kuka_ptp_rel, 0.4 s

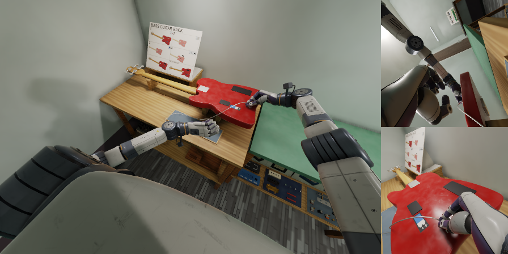R joints 73 3 -57 9 116 -66 -27, 725 -25 957, -36 65 -67, 87 49 1, 0, tips 14 41 126, 17 51 126, 7 45 63, -10 43 56, -22 41 51. L joints 5 39 -29 106 -42 28 4, 521 95 950, 91 -41 -8, 38 89 -26, 5, tips 17 -32 106, 18 -61 108, 7 -44 74, -10 -40 66, -22 -39 59. Torso joints 737. Base. Head 26 53. Camera 115 33 1440, 54 26 -80, 44 -90 0

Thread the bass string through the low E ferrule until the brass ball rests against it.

R: PTP_REL {A1 -0.21, A2 0.01, A3 0.09, A4 0.00, A5 -0.02, A6 0.06, A7 -0.19}
L: PTP_REL {A1 0.05, A2 -0.02, A3 -0.03, A4 -0.05, A5 -0.01, A6 0.00, A7 0.02}
L: GRIP(5.5)
